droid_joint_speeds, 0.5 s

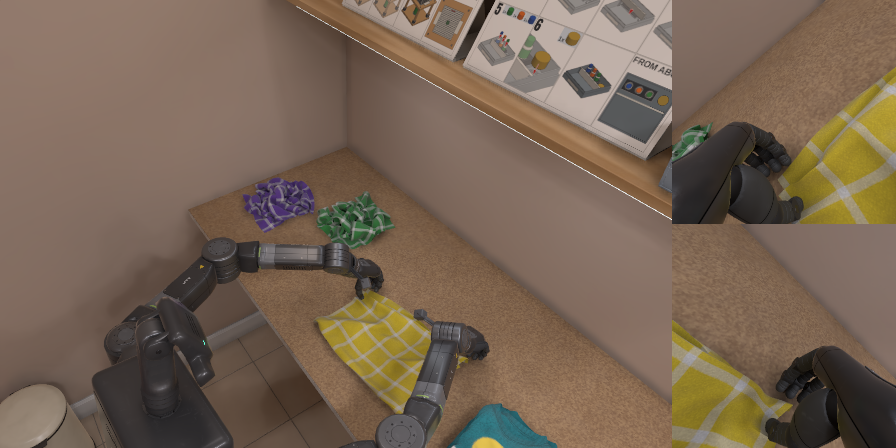R joints 100 20 -97 49 77 -52 31, 750 -162 22, 0 0 -100, 100 9 0, 31, tips 15 24 124, 21 70 125, 4 70 125, -13 70 122, -28 73 109. L joints 96 28 -88 68 61 -62 47, 706 163 20, 0 0 -100, -100 0 0, 37, tips 15 -21 124, 21 -73 125, 4 -73 125, -13 -74 121, -28 -76 110. Torso joints 185. Base. Camera -4 -640 1239, 45 60 -66, 79 -61 -2

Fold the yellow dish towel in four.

[0.13, 0.11, 0.11, 0.13, 0.07, -0.11, -0.18, 0.56, -0.001, -0.011, 0.000, 0.000, 0.013, 0.000, 0.000, 0.013, 0.000, 0.000, 0.013, 0.000, 0.000, 0.013, 0.000, 0.13, 0.09, 0.05, 0.06, 0.14, -0.04, -0.20, 0.55, 0.000, 0.005, 0.000, 0.000, -0.007, 0.000, 0.000, -0.006, 0.000, 0.000, -0.006, 0.000, 0.000, -0.006, 0.000, 0.003, 0.000, 0.000, 0.000]
